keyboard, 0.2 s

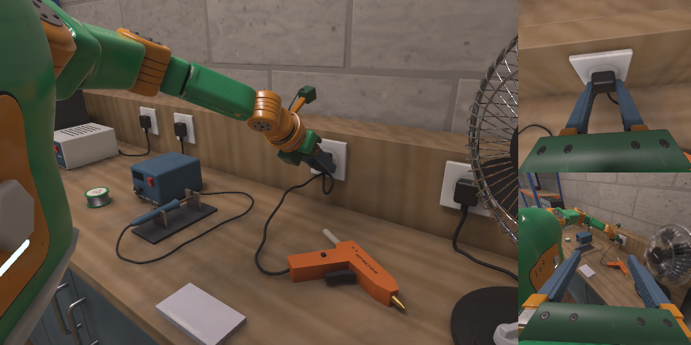R 40 -23 51, -10 20 97, 99 3 10, 80. L 117 277 706, 50 65 57, 75 0 -66, 35. Camera 381, -2 38 93, 100 5 0

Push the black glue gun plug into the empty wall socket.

R> a2 s3 L> d3 r2 w3 x35
